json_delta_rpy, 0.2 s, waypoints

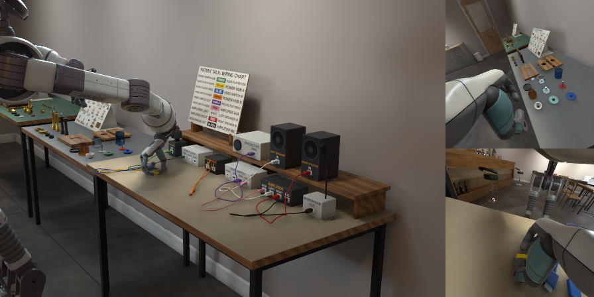R 672 -66 801, -1 -38 -93, -100 2 0, 11, tips 23 36 134, 26 80 135, 9 54 93. L 569 513 1036, 25 0 -97, 0 -100 0, 11, tips 24 -36 133, 26 -80 135, 8 -54 93. Base. Camera -507 -2199 1571, 57 78 -26, 81 -59 0

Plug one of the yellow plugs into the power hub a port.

{"right": {"position": {"x": 0.8, "y": 0.8, "z": 0.5}, "rotation": {"roll": 0.0, "pitch": 0.0, "yaw": 1.5}, "thumb": {"thumb_x": 0.3, "thumb_y": 0.1, "thumb_z": 0.0}, "index": {"index_x": -0.3, "index_y": -0.6, "index_z": 0.2}, "middle": {"middle_x": 0.0, "middle_y": -0.1, "middle_z": -0.6}}, "left": {"position": {"x": -0.3, "y": -0.1, "z": -0.1}, "thumb": {"thumb_x": 0.1, "thumb_y": -0.2, "thumb_z": -0.1}, "index": {"index_x": -0.5, "index_y": -0.3, "index_z": 0.6}, "middle": {"middle_x": 0.0, "middle_y": 0.0, "middle_z": 0.1}}, "base": {"forward": 0.0, "left": 0.1, "turn_left": 0.0}}
